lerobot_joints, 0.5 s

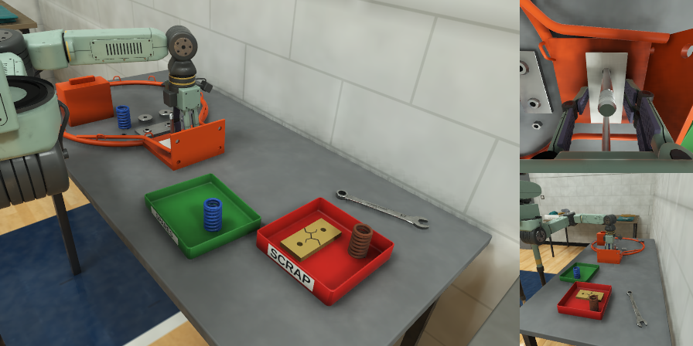R joints -83 97 86 106 82 92 -23, 647 241 42, 0 0 -100, 0 -100 0, 55. Torso joints 608. Base. Camera 150 -565 536, 59 60 -54, 74 -67 7
{"j1.pos": -83.3, "j2.pos": 97.1, "j3.pos": 86.3, "j4.pos": 106.1, "j5.pos": 82.1, "j6.pos": 91.7, "j7.pos": -23.3, "grip.pos": 46, "t1.pos": 607.7, "forward.pos": 0.0, "left.pos": 0.0, "turn_left.pos": 0.0}

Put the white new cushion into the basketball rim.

{"j1.pos": -83.3, "j2.pos": 96.7, "j3.pos": 86.8, "j4.pos": 106.2, "j5.pos": 82.5, "j6.pos": 91.3, "j7.pos": -23.4, "grip.pos": 59, "t1.pos": 607.7, "forward.pos": 0.1, "left.pos": 0.0, "turn_left.pos": 0.0}
